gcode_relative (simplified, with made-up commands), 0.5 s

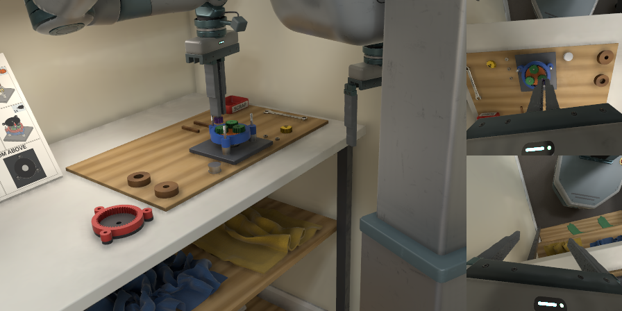R 415 -317 31, 0 0 -100, 0 100 0, 128. L 574 0 113, 0 0 -100, -45 89 0, 7. Base. Camera -481 466 486, 83 -39 -39, -45 -89 -7

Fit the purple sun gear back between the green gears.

T2 G91 G1 X-0.2 Y-14.5 Z-5.9 A0.0 B0.2 C0.8 S0.4
